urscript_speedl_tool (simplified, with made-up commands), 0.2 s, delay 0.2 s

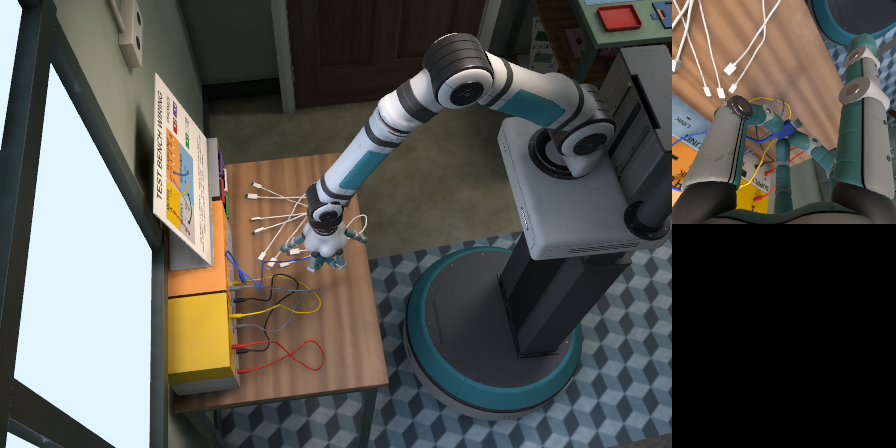R -32 1417 722, -1 100 0, 12 0 -99, 15, tips 0 -14 132, 99 -32 140, 5 14 133, -12 14 131, -98 -32 141. Base. Camera 2360, 0 87 50, 100 0 0

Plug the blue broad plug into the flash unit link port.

speedl(in_tool([0.199, 0.027, 0.180, 0.00, 0.00, 0.00]), a=5)
rq_move(254)
set_thumb([0.000, 0.000, 0.000])
set_index([0.000, 0.000, 0.000])
set_middle([0.000, 0.000, 0.000])
set_ring([0.000, 0.000, 0.000])
set_little([0.000, 0.000, 0.000])
set_base([0.000, 0.000, 0.00])
